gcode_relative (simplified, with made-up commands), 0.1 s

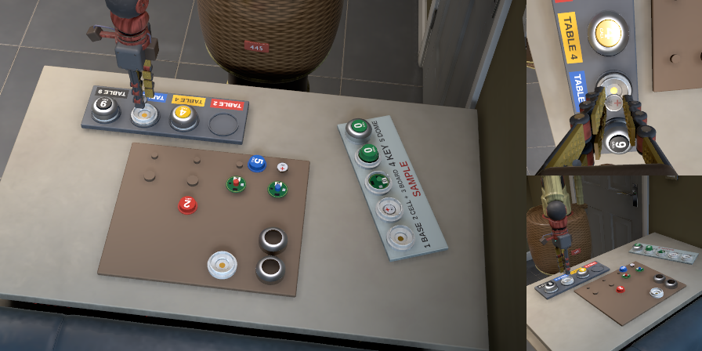R 475 -203 88, 0 0 -100, 100 1 0, 22. Base. Camera 1612 243 1426, -59 -9 -80, -18 98 2

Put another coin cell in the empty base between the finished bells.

G91 G1 X0.6 Y-0.3 Z-1.8 A-0.2 B-0.1 C0.7 S16.4
